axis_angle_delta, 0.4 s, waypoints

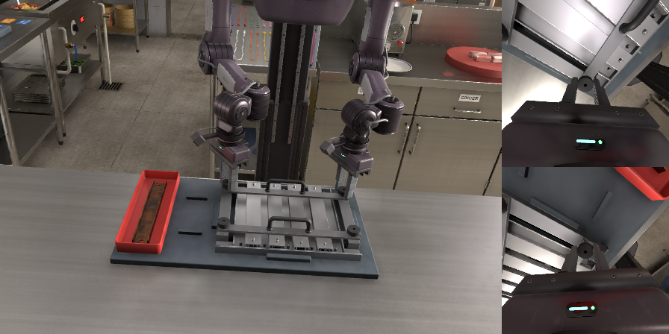R 422 -166 69, 0 0 -100, -82 -58 0, 29. L 420 134 69, 0 0 -100, -88 -47 0, 28. Base. Camera 1433 -131 739, -85 2 -52, -2 100 7

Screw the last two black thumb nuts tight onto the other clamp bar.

right position: 0.1 0.0 -0.2; rotation: 0.00 0.00 -1.00 45.2; gripper: 0.0
left position: 0.0 0.0 -0.2; rotation: 0.00 0.00 -1.00 54.1; gripper: 0.0
base: 0.0 0.0 0.0
